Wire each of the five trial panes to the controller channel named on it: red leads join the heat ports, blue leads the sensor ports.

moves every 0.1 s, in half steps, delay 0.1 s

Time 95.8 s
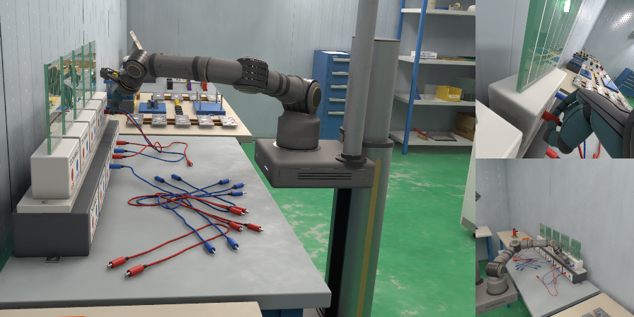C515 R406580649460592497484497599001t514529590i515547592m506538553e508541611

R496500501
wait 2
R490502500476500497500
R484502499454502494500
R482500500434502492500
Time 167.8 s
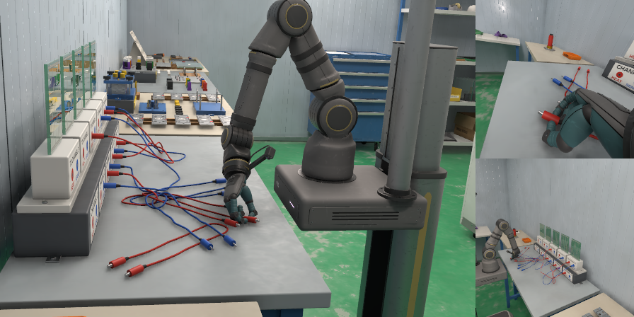C515 R509612525545584469443500418003t515528590i515551592m505536562e528502577

Rt501503497i501495496m500500499
Rt501507496i501492495m500500497
R500500502t501508496
Rt501509496i502492496m500500497
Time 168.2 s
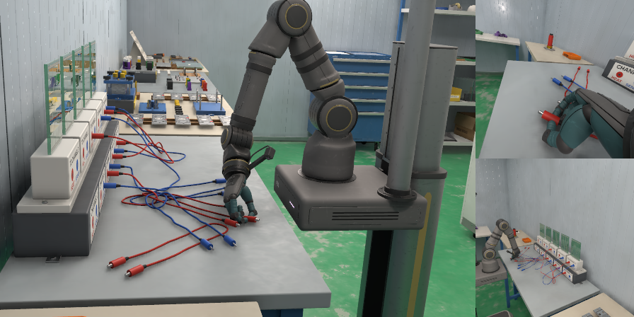C515 R509612525545584469443500418002t515528589i515549590m505537560e528502577

Rt500506498i501495498m500500497
Rt500503500i500497500
Rt500503499m500500497
Ri500496499
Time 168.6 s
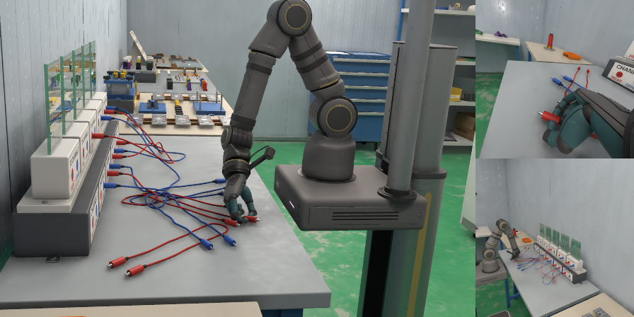C515 R509612525545584469443500418002t515528590i516549591m505537557e528502577

Ri501496498m500500498
hold
R498494502t501506498i501494497m500501499
R496482501t501507497i501493496m500501499
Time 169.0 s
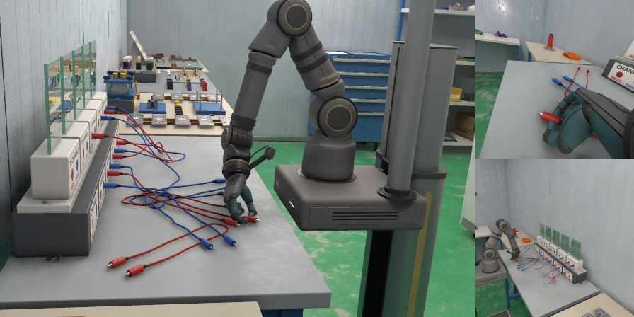C515 R509612525545584469443500418002t515528590i515549592m505537554e528502577

R485462503t501508497i501492496m500501499
R470438506
R447418509502500502500
R424404512502502502500
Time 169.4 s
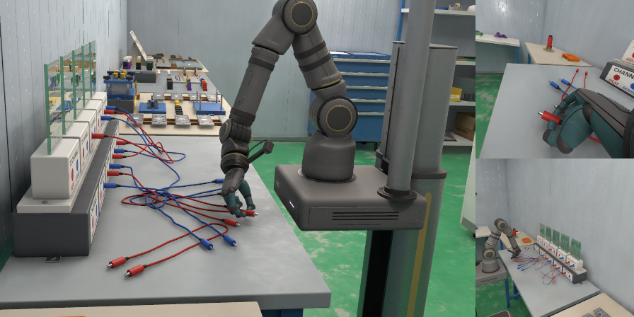C515 R507607525544584469443500418002t515529590i515549591m505538553e532500577

R407404515505516503500
R399416515512538501500
R400434515518560500500
R407454513524574495500
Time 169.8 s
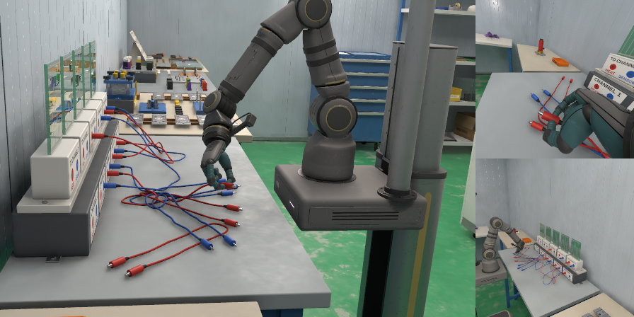C515 R492591527540586468434502425002t515529590i515549592m505538553e543496579

R415470512526582493500t501508496
R420480511527586489500t501510495i502490495
R424490510523590489500t501512495i502489494
R425496508519590488500t502513494i503487493
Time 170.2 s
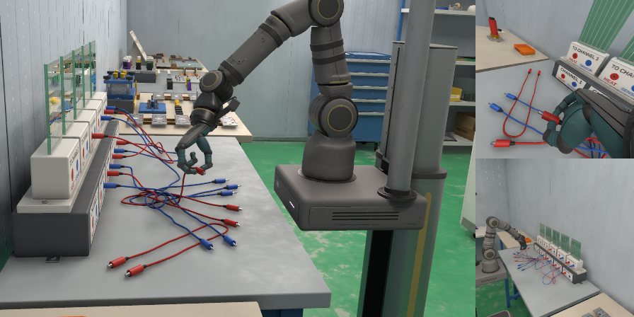C515 R479587529530589466411513456002t515529590i515549592m505538553e546495579

R426502509515592489500t502514493i503486492
R428508509510592490500t502516491i503485490e479510456
R430514509507594495500
R433520508504594501500
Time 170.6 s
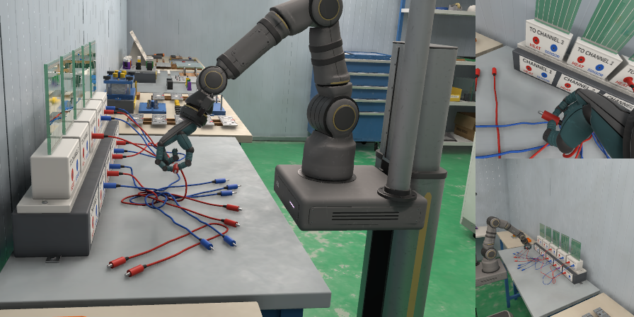C515 R467587530519591462403522506001t515529590i515548592m505538553e544496575

R437524509503594505500
R439528509502592511500
R439532507505592515500
R441534506506590520500
